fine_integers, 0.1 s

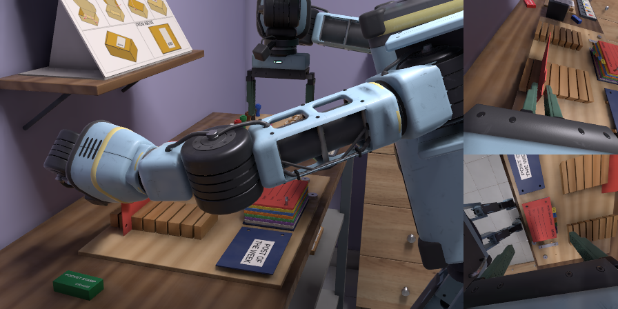R 336 -8 1091, 0 0 -100, 100 0 0, 110. L 602 193 943, 0 -77 -64, -100 0 0, 15. Base. Camera 73 1080 1357, 31 -90 -31, -95 -32 0
33620,-772,109052,-22157,-22240,-24,11000,60209,19277,94325,17034,-16977,7975,1453,0,0,0

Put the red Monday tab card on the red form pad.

33624,-772,109039,-22154,-22237,-25,11000,60216,19304,94325,17037,-16978,7976,0,-3,-6,0
